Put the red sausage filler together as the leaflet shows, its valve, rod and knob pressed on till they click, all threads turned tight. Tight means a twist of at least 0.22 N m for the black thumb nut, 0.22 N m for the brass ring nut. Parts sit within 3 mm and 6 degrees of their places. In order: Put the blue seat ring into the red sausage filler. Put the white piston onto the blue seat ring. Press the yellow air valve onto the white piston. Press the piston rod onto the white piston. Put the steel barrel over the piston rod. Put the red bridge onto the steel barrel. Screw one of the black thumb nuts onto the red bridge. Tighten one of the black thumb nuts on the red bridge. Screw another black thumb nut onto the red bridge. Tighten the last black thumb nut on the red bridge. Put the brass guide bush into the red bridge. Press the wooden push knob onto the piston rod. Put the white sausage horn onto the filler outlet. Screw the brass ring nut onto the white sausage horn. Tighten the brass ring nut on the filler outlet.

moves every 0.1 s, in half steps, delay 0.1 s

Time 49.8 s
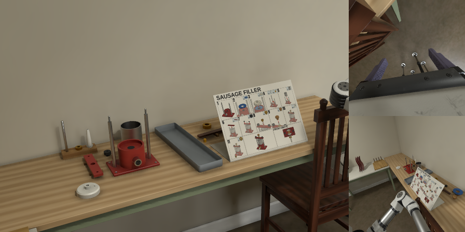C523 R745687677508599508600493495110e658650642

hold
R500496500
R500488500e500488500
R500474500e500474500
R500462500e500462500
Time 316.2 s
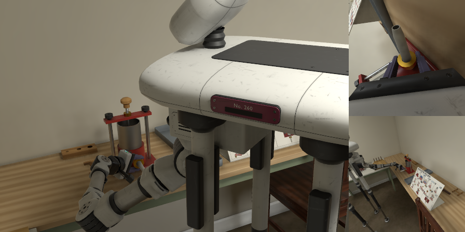C523 R451714640551542575456588481045e431686506

R497506499467502574500
R496508498462502581500e460328585
R495506496457502589500e493350611
R493506497456502595500
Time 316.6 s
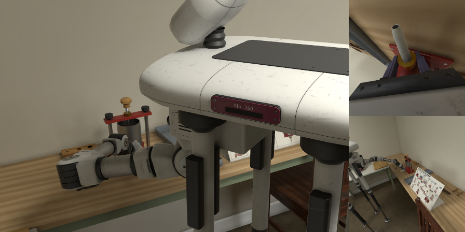C523 R450714640517578560419545464045e418653517

R493504497455502596500
R493502497455502596500
R492498498455502596500
R492496498455502596500
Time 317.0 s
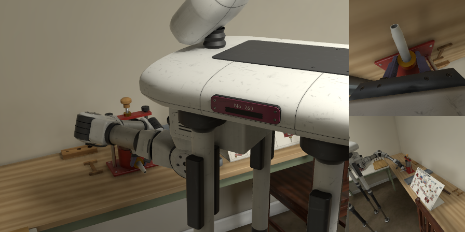C523 R449715640458584534413472460045e427631545

R492494498455500596500e626510629
R494492499459500588500
R497492499465500575500
R498492501476500551500
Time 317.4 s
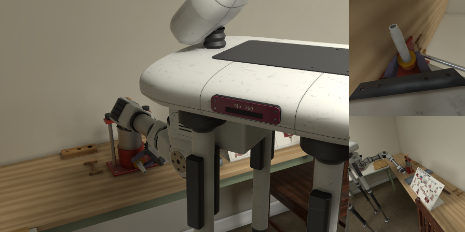C523 R448714639416553515445420474045e452631572

R500494500487500525500
hold
hold
R500498500500500500500
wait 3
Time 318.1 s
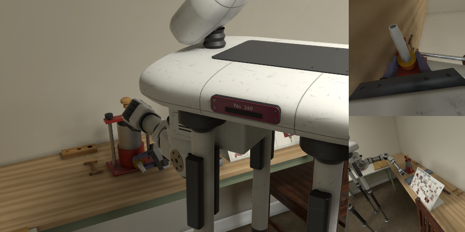C523 R448713639407534510465408483045e461635578

R500498500500500500515
hold
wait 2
R502502499
R503504501505502482500
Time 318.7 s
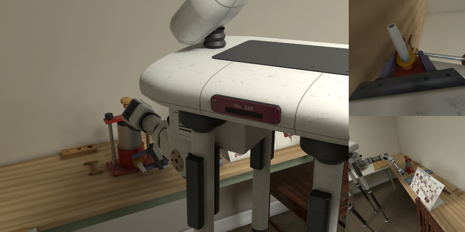C523 R448713639407534510465408482060e461635578

R503504501516502459500
R501504502529500431500
R504508502537498414500
R505508504543498404500e368488373
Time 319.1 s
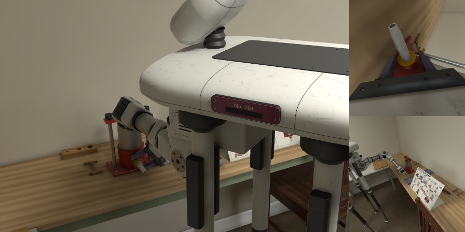C523 R448714639418556516442423474060e451629571

R508506502543500401500
R509504503545500400500
R509502503545500400500
R509500503545500400500
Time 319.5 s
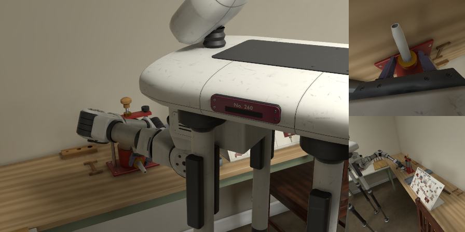C523 R449715640461585535411476460060e427631544

R509496503543502401500e463620362
R506494506542500406500e493646381
R503494505540498415500e522666405
R503494505537498421500
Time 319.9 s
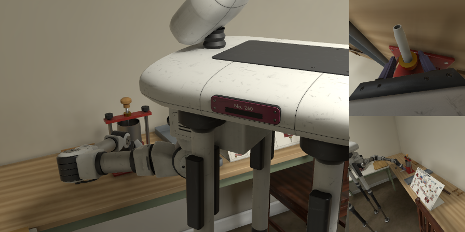C523 R451714640526573563424556466060e418653517

R504494502534500431500
R503496501526500445473
R502500499514500470500
hold
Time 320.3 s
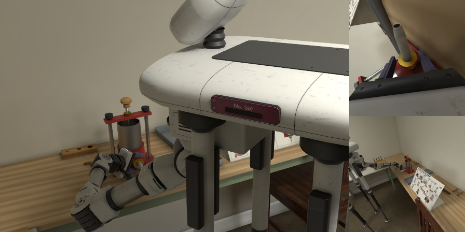C523 R451713641552541575457588481060e430684506

hold
R503498501
hold
R503500501497500509500
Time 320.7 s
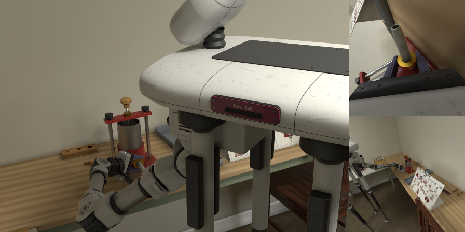C523 R451714640555534576464592484045e431686506

R500502500488500529500
R500504500477500553500e441394519
R499506498468502568500e441364541
R499506498466502577500
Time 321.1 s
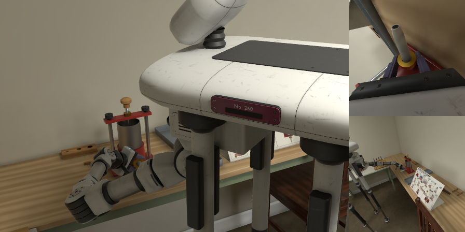C523 R450714640542556571442577474045e425675508

R498506497461502584500e476346592
R495506496459502591500
R495504496456502595500
R493502497455502596500
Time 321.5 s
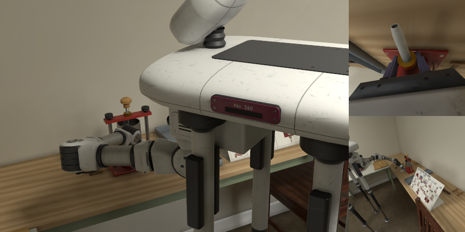C523 R449715640496586552411520460045e419644525

R493500497455502596500
R493498497456500595500e606462650
R493496497456500595500
R494494499455500593500
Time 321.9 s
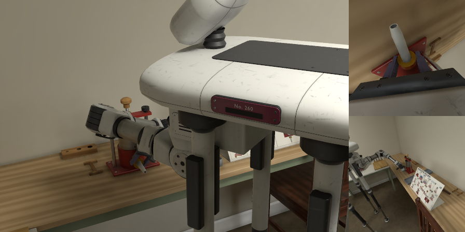C523 R448714640438574526422448465045e435629556

R497492499460500583500
R500492500468500566500e593542566
R501494502480500539500
hold
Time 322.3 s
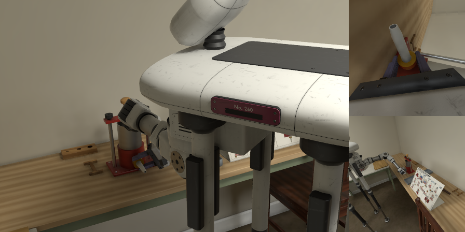C523 R447713639408536511462409482045e458634576

R503496501498500504500
hold
hold
R500500500500500500500
hold
hold
hold
R500500500
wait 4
R500500500500500500515
hold
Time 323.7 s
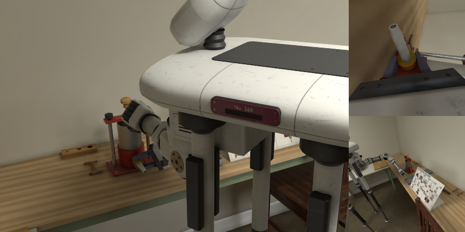C523 R447713639406534511465408483045e461636578

hold
hold
hold
hold
R500502500504500488500
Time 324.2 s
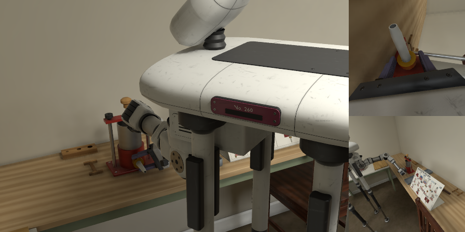C523 R447713639406534511465408483060e461636578

R503502501513500465500
R504502502526500441500
R504504502536500420500
R506508501540500407500e372480383
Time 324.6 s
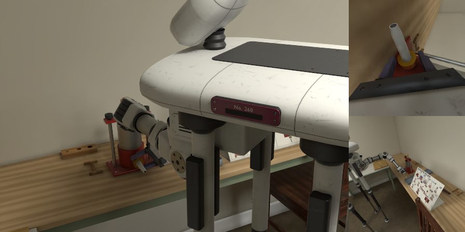C523 R448714640416552515446420475060e453631572

R507506503542500402500e371508359
R509504503543500401500
R508502505543500401500
R509500503543500401500
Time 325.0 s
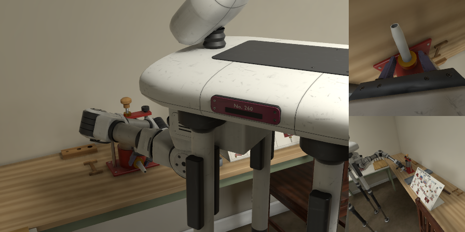C523 R449715640464586536411479460060e428631547

R509498503545500400500
R506496506543500408500e481626379
R503494505537500424500e504630407
R500494504527500449473
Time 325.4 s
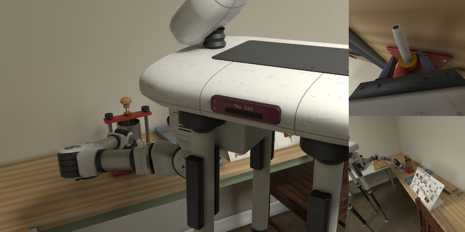C523 R450715640521577561421550465060e418651519

R499496503513500475500
hold
R502502499500500500500
R502502499
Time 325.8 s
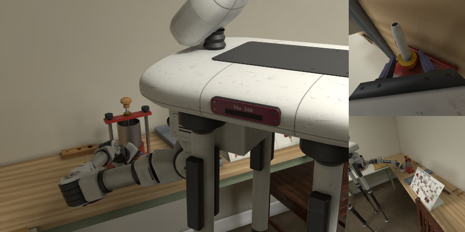C523 R450714641537562569435570472060e420664511

hold
hold
hold
R502500499497500507500
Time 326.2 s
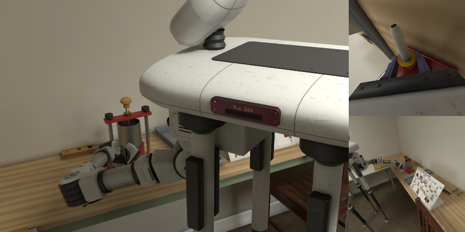C523 R450714641537563569435570471045e420664511

R502502499491500520500
R502502499483500537500
R499504498478500550500
R499502498476500551500
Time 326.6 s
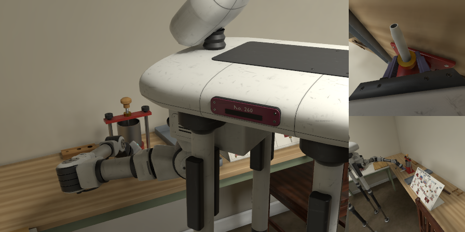C523 R450714641524573564423554466045e418655515

R499502498480500544500
R500500500485500529500
hold
hold
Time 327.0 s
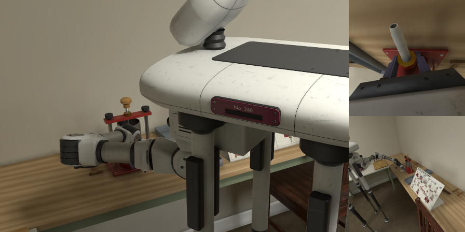C523 R449715641502584554412527461045e419640527

hold
R502498499498500504500
R500498500495500508500
R500500500493500512500
R500500500493500514500
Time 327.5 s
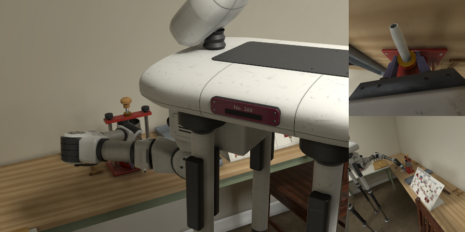C523 R449715641499585553411524461045e419639528

R500500500493500514500
R500500500493500514500
R500500500493500514500
R500498500491500515500
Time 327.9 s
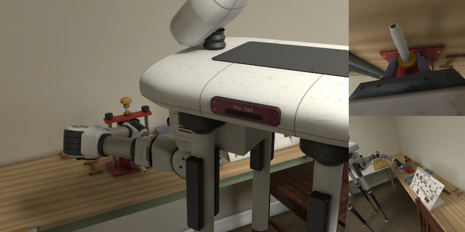C523 R449715640491587549409513460045e421635533

R500500500491500515500
R500498500493500514500
R500498500493500514500
R500498500493500514500
